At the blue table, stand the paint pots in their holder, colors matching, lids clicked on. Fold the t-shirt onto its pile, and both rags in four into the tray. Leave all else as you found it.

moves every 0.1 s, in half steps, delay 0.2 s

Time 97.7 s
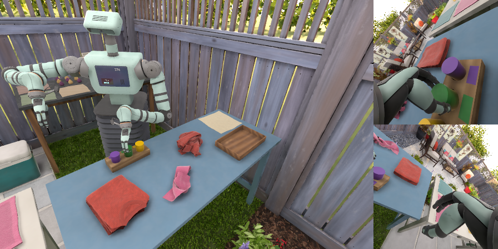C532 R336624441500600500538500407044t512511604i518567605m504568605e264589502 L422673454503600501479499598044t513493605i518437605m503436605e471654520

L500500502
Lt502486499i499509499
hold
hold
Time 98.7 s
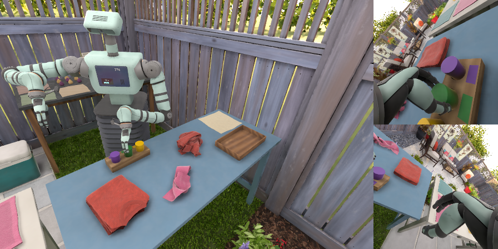C532 R336624441500600500538500407044t512511604i518567605m504568605e264589502 L422673454503600501479499598045t513494605i517437606m503436605e471653520

Lt500502500i500498500m500498500
Lt500505500i500493500m500493500
Lt500504500i500490500m500492500
Lt500501500
Lt499498500
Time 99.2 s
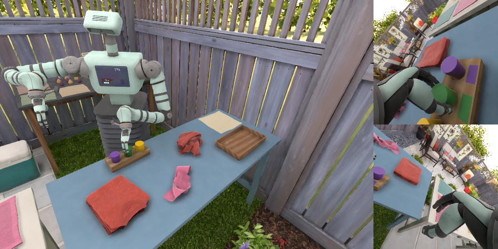C532 R336624441500600500538500407044t512511604i518567605m504568605e264589502 L422673454503600501479499598052t513497605i517433606m503432605e472653520

Lt499497500
hold
hold
L502494502
L503492504
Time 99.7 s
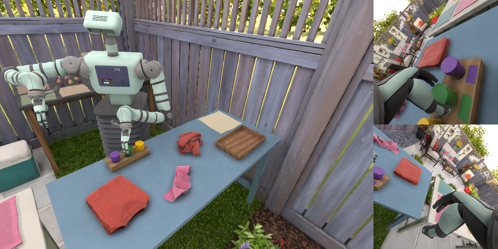C532 R336624441500600500538500407044t512511604i518567605m504568605e264589502 L422673454503600501479499598059t513497605i518425606m503426605e472653520

L503488506498500502500
L505484505499500504500
L505482505
L505482505498500502500
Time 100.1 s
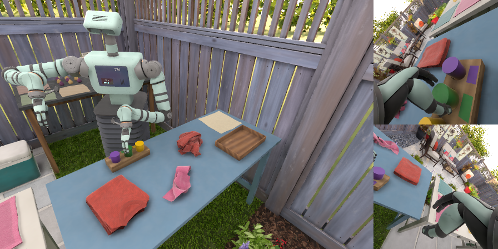C532 R336624441500600500538500407044t512511604i518567605m504568605e264589502 L422672455502600501479500598058t512496605i518425606m503426605e472654521

L503486506498500502500
L503492504
L500494502
L500496502
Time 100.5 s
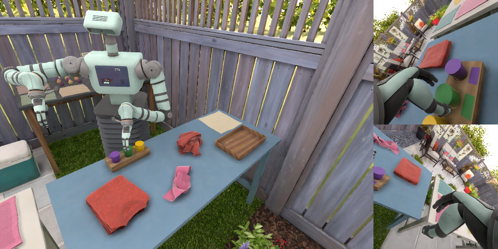C532 R336624441500600500538500407044t512511604i518567605m504568605e264589502 L423669455500600500479500598058t512496605i518425606m503426605e471654522

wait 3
Lt500499500i500501500m500503500
Lt500496500i500503500m500505500
hold
Lt500496500i500503500m500505500
Lt500497500i500503500m500505500
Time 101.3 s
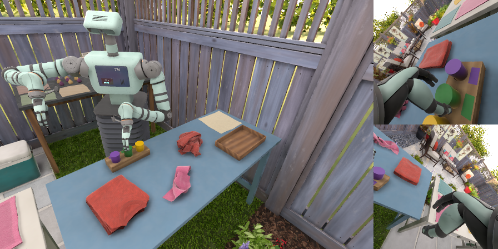C532 R336624441500600500538500407044t512511604i518567605m504568605e264589502 L423669455500600500479500598056t513495605i517426606m503428605e471654522

Lt500496500i500503500m500505500
Li500504500m500505500
Lt500496500i500504500m500505500
Lt500496500i500504500m500505500
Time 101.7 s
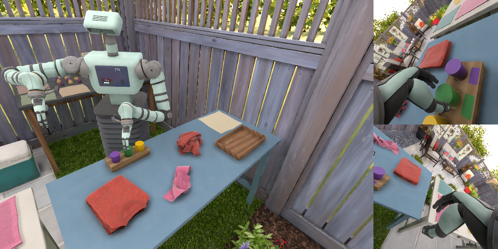C532 R336624441500600500538500407044t512511604i518567605m504568605e264589502 L423669455500600500479500598047t513491605i517430606m503434605e471654522

Lt500496500i500505500m500505500
Lt500496500i500505500m500505500
Lt500496500i500506500m500505500
Lt500495500i500506500m500505500
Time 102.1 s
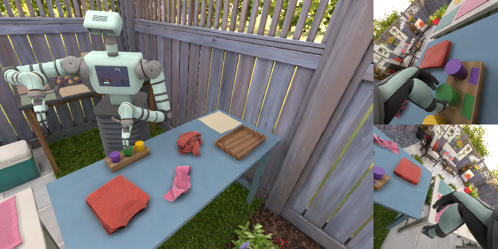C532 R336624441500600500538500407044t512511604i518567605m504568605e264589502 L423669455500600500479500598037t513487605i517434606m503440605e471654522

Lt500495500i500506500m500505500
Lt500495500i500507500m500505500
Lt500495500i500507500m500505500
Lt500494500i500507500m500505500
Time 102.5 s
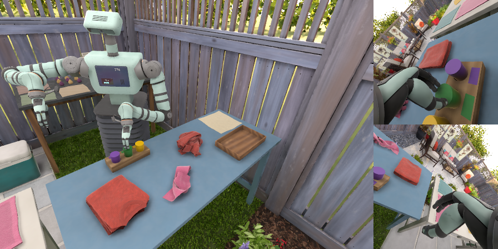C532 R336624441500600500538500407044t512511604i518567605m504568605e264589502 L423669455500600500479500598026t513482605i517442606m503446605e471654522

Lt500494500i500507500m500506500
Lt500494500i500507500m500506500
Lt500494500i500507500m500506500
Lt500494499i500507499
